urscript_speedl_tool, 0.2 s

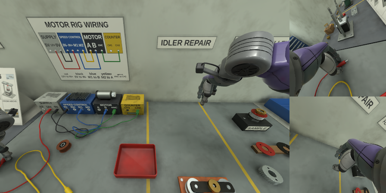R 239 250 321, 0 100 0, 33 0 94, 26, tips 15 26 124, 23 67 125, 6 67 125, -10 40 66. L -561 426 158, 0 100 0, 89 0 46, 25, tips 15 -27 124, 24 -67 125, 6 -67 125, -10 -40 66. Base. Camera 443, 0 59 80, 100 0 0

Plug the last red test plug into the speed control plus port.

speedl(in_tool([0.000, 0.000, 0.000, 0.00, 0.00, 0.00]), a=5) # right
rq_move(185) # right
set_thumb([0.000, 0.000, 0.000]) # right
set_index([0.000, 0.000, 0.000]) # right
set_middle([0.000, 0.000, 0.000]) # right
set_ring([0.000, 0.000, 0.000]) # right
speedl(in_tool([0.000, 0.000, 0.015, 0.00, 0.00, 0.00]), a=5) # left
rq_move(187) # left
set_thumb([0.000, 0.000, 0.000]) # left
set_index([0.000, 0.000, 0.000]) # left
set_middle([0.000, 0.000, 0.000]) # left
set_ring([0.000, 0.000, 0.000]) # left
set_base([0.000, 0.000, 0.00])
